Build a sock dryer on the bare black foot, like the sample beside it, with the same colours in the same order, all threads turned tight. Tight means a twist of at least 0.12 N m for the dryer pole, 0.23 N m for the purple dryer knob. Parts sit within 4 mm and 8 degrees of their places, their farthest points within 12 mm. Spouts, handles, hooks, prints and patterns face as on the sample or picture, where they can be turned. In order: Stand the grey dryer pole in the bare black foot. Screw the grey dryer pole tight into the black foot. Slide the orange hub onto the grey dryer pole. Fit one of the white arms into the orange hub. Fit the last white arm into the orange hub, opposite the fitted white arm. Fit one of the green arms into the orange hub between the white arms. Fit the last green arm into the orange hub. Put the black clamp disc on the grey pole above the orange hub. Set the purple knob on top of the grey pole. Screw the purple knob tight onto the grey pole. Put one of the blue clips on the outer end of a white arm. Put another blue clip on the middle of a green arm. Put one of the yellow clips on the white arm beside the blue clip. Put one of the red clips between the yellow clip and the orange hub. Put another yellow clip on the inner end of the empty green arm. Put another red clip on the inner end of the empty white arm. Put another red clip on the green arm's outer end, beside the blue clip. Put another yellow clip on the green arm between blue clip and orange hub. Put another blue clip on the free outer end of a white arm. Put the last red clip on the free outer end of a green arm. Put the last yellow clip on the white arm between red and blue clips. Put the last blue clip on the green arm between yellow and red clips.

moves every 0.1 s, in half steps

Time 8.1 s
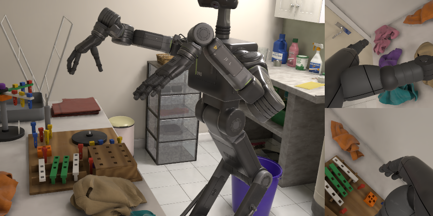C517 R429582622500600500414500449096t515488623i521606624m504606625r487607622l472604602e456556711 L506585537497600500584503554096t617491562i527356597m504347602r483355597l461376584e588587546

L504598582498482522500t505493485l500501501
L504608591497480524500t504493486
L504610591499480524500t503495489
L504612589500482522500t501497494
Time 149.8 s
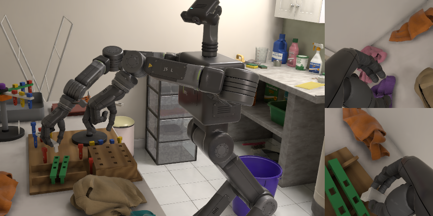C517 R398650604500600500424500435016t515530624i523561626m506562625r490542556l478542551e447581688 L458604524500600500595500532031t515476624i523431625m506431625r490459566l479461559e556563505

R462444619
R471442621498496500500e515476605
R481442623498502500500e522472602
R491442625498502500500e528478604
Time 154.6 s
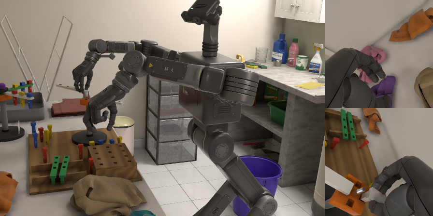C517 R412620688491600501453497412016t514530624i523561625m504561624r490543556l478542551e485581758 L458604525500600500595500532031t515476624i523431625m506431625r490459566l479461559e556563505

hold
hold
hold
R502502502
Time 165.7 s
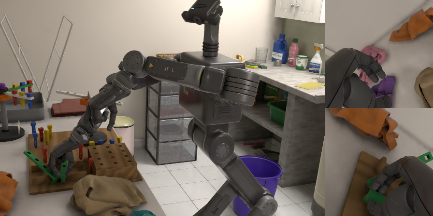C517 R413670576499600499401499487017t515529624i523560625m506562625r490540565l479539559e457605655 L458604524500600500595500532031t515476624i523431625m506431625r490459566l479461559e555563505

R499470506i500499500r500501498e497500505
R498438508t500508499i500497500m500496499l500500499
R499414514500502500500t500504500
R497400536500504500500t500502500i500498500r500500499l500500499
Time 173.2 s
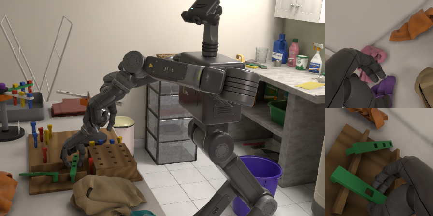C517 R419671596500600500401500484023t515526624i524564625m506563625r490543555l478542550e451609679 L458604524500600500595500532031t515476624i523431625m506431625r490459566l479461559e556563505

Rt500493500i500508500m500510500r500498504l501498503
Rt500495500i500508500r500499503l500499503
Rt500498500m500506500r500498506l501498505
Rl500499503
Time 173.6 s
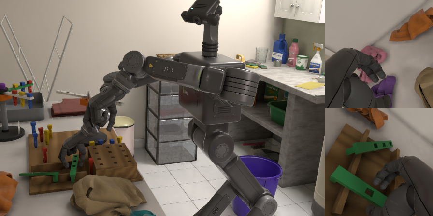C517 R419671596500600500401500484036t515521624i524572625m506572625r490541559l478540554e451609679 L458604524500600500595500532031t515476624i523431625m506431625r490459566l479461559e556563505

Rl501498503
Rr500500502l501499503
R502482502r500500502
R502456502r500500502e492474500
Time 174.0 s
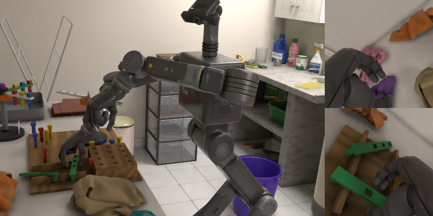C517 R419669596500600500401500484036t515521624i524572625m506573625r490541564l479538558e451609679 L458604524500600500595500532031t515476624i523431625m506431625r490459566l479461559e556563505

R502434490r500500502l500500501e491462492
R506428471r500500502
R511438445l500501501
R516454424
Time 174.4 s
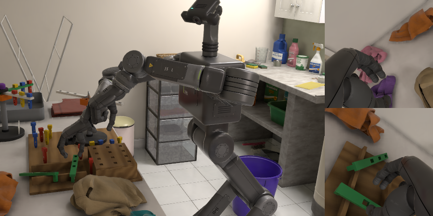C517 R420657588500600500401500484036t515521624i524572625m506573625r490541566l479539559e450602674 L458604524500600500595500532031t515476624i523431625m506431625r490459566l479461559e556563505

R515478427
R510504453
R503516484
hold
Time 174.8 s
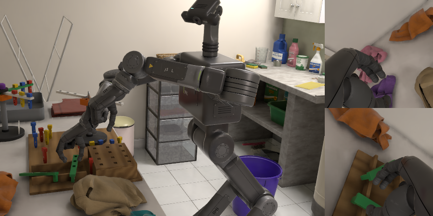C517 R422657579500600500401500484036t515521624i524572625m506573625r490541566l479539560e453602663 L458604524500600500595500532031t515476624i523431625m506431625r490459566l479461559e556563505

R502500502
R502498502
hold
R502502502 L502498500
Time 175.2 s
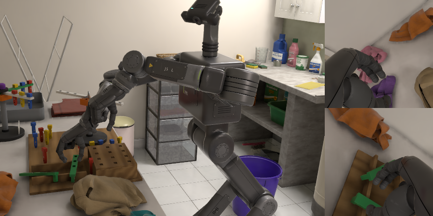C517 R422657579500600500401500484036t515521624i524572625m506573625r490541566l479539560e453602663 L458604524500600500595500532031t515476624i523431625m506431625r490459566l479461559e556563505

R502516500500502500500e504502493
R502532500500504500500
R502544500
R502550500500502500500
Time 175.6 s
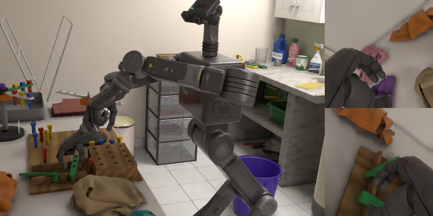C517 R422665579500600500401500486036t515521624i524572625m506573625r490541566l479539560e454605662 L458604524500600500595500532031t515476624i523431625m506431625r490459566l479461559e556563505

R502546500
R504538503
R502520502
hold
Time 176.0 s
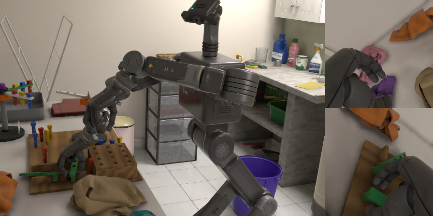C517 R422671579500600500401500486036t515521624i524572625m506572625r490541566l479539560e456609661 L458604524500600500595500532031t515476624i523431625m506431625r490459566l479461559e556563505

hold
hold
Rt500503500i500498500m500498500
Rt500505500i500495500m500496500
Rt500505500
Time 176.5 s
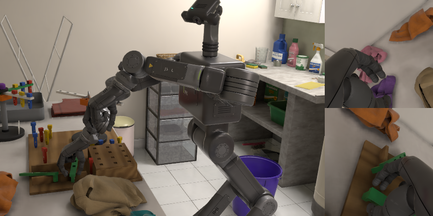C517 R422671579500600500401500486029t515525624i524569625m506570625r490541566l479539560e456609661 L458604524500600500595500532031t515476624i523431625m506431625r490459566l479461559e556563505

Rt500505500i500495500m500496501
Rt500504500i500495500m500496501
Rt500504500i500495500
Rt500504500i500495500m500495500
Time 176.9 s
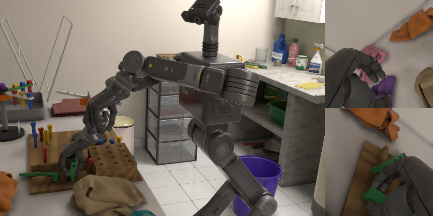C517 R422671579500600500401500486021t515529625i524564626m506566625r490541566l479539560e456609661 L458604524500600500595500532031t515476624i523431625m506431625r490459566l479461559e556563505

Rt500499500i500500499m500495500
Ri500501500m500495500
Rt500507498i499496499m500498499
Rt502520494i499490498m500494497r500500498l500500498
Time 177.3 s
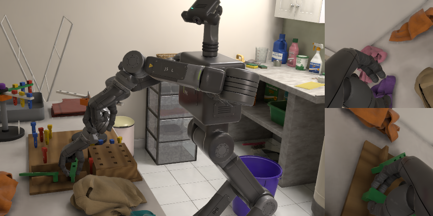C517 R422671579500600500401500486019t515529624i524563625m506563625r490541566l479539559e456609661 L458604524500600500595500532031t515476624i523431625m506431625r490459566l479461559e556563505

Rt503530489i498485495m500489495r500500497
R504496503t503532487i498484494m499487494r500500497l501500497
R502476502t503530487i497484494r500500497
R501448504r500500497l501501498
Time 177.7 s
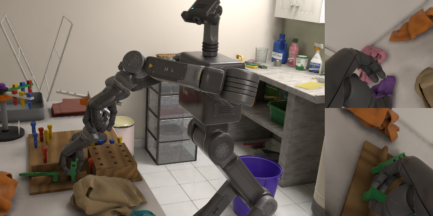C517 R422669579500600500401500486016t514532624i524562625m505563625r490540562l479539556e456609661 L458604524500600500595500532031t515476624i523431625m506431625r490459566l479461559e556563505

R503420513r500500497l500500498e483456515
R509406526500498500500t504530488r500500497l500500498e478450530
R519402555500496500500e472450558
R532410586502494500500r500501497l500501498e470456586
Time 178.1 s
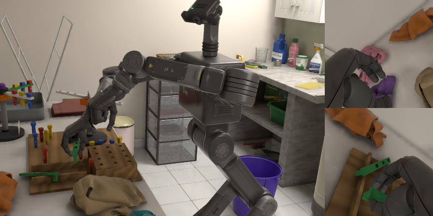C517 R424653584500600500401500485016t514532624i523563625m505563625r490540559l479540554e451600668 L458604524500600500595500532031t515476624i523431625m506431625r490459566l479461559e556563505

R538416604502492500500e473458601
R539416608502490500500e482458600
R539416608502492498500r499501499l500501498e490458602
R539418610502492498500e498460600
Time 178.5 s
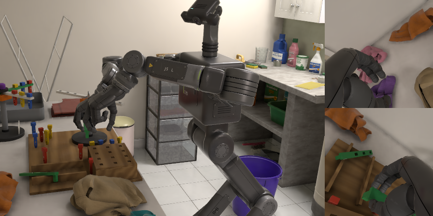C517 R433634608499600501402499479016t514532624i523563625m505563625r490542557l478541551e447591689 L458604524500600500595500532031t515476624i523431625m506431625r490459566l479461559e556563505

R536424613e506464601
R533430617r500501499e514468601
R528436622502504498500e522470602
R525442628504508499500e531468608
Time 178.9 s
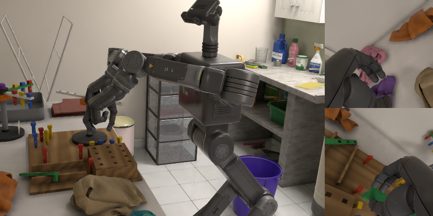C517 R439621631499600502402499479016t514532624i523563625m505563625r490543556l478542551e450585711 L458604524500600500595500532031t515476624i523431625m506431625r490459566l479461559e556563505

R522450631504514499500
R518462634502518500500
R511474637502524500500
R502482639504530501500
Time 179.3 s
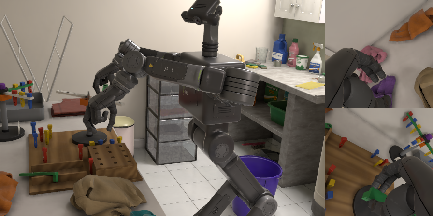C517 R442614658499600503400499493016t514532624i523563625m505563625r490543556l478542551e460581733 L458604524500600500595500532031t515476624i523431625m506431625r490459566l479461559e556563505

R492488639504536501500
R479492634504542501500
R451494623502548502500
R426494603504552503500e534502533
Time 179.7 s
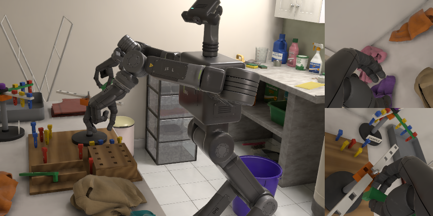C517 R437612682498600504402498519016t514532624i523563625m505563625r490543556l478542551e475583751 L458604525500600500595500532031t515476624i523431625m506431625r490459566l479461559e556563505

R417498565504546503500e500498500
R422506531502538502500e478498479
R445524507502522502500
R473536501502510502500
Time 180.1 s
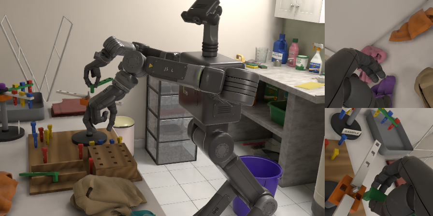C517 R423614691499600506410497543016t514532624i523563625m505563625r490543556l478542551e474583750 L458604524500600500595500532031t515476624i523431625m506431625r490459566l479461559e556563505

R494526499
R502510500
R502500500
hold
R500498500
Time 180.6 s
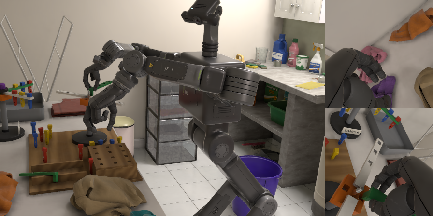C517 R422618691498600506411496545016t514532624i523563625m505563625r490543556l478542551e473584750 L458604524500600500595500532031t515476624i523431625m506431625r490459566l479461559e556563505

hold
R500498500500502498500
R498500500497502493500
R496502499496504491500
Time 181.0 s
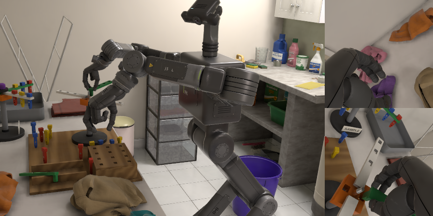C517 R421618691501600505411499546016t514532624i523563625m505563625r490543556l478542551e473584749 L458604524500600500595500532031t515476624i523431625m506431625r490459566l479461559e556563505

hold
R500500500498502498500
hold
hold
Rt505531486i498482493m500486494
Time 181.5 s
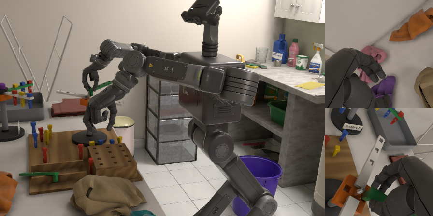C517 R421619691503600504412501547016t514532624i523563625m505563625r490543556l478542551e473584749 L458604524500600500595500532031t515476624i523431625m506431625r490459566l479461559e556563505

R502504500t505533486i497481493
R502508498m500485494
R502510498t505533485
R502510500i498480492
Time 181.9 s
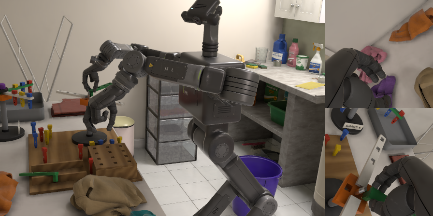C517 R421620690503600504412501547016t515532624i522563625m506563625r490543556l478542551e473585749 L458604524500600500595500532031t515476624i523431625m506431625r490459566l479461559e556563505

R502510500
R502510500
R500514500500498498500
R500518500
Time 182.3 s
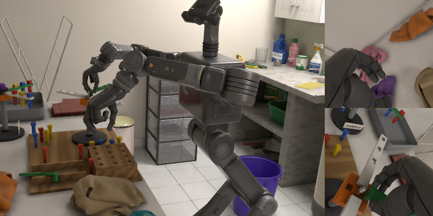C517 R421621690502600504411500547016t514532624i523562625m506563625r490543556l478542551e473585749 L458604524500600500595500532031t515476624i523431625m506431625r490459566l479461559e556563505

R500520500
R502522500
R500522500
R500522500
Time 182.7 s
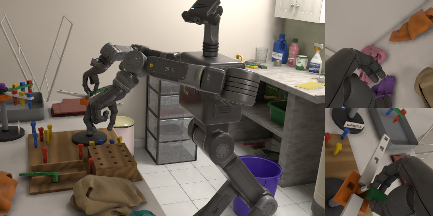C517 R421623691502600504411500546016t514532624i523562625m506563625r490543556l478542551e473586749 L459604524500600500595500532031t515476624i523431625m506431625r490459566l479461559e556563505

R500524498
R500526498i498483494m500485493
hold
R500522500
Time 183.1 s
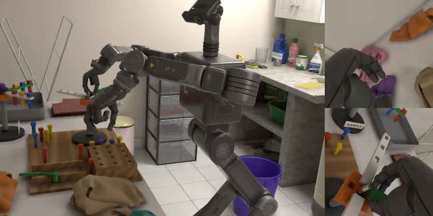C517 R421624691502600504411500546016t514532624i524562625m507563625r490543556l478542551e473586749 L459604524500600500595500532031t515476624i523431625m506431625r490459566l479461559e556563505

hold
hold
hold
R500510498t502518494i498491497m499492497
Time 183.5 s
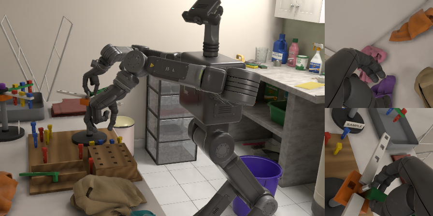C517 R421624691502600504411500546016t514532624i524562625m507563625r490543556l478542551e473586750 L459604524500600500595500532031t515476624i523431625m506431625r490459566l479461559e556563505

R500500498t500499500i500499500m500499500
R500484498500498502500i500501500m500501500
R498472500498498508500t500499500i500501500m500501500
R482472509498496510500t500499500i500502500m500502500
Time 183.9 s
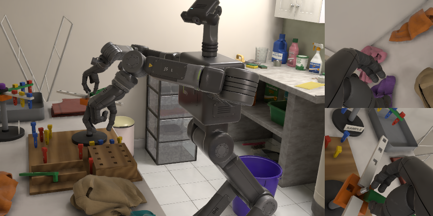C517 R420621690499600503411498545020t514529624i524563625m507565625r490543556l478542551e474586750 L458604524500600500595500532031t515476624i523431625m506431625r490459566l479461559e556563505

R468486516498496510500t500496500i500504500m500504500r500499501l500499501
R473502515t500495500i500505500m500505500r500497503
R488512508t501496500m499503500r500498506l500499504
R500518502
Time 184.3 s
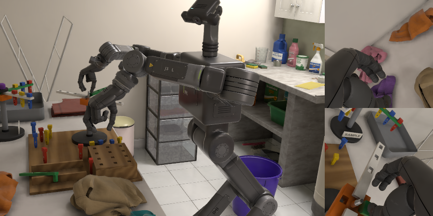C517 R416621693496600502410495544029t514525624i524569625m507569625r490540560l478540553e475586751 L458604524500600500595500532031t515476624i523431625m506431625r490459566l479461559e556563505

R502526500r500500503l501499506
R504538499r500500502
R504546499t502498501r500500502l501499504
R502542500t503497501r500500502
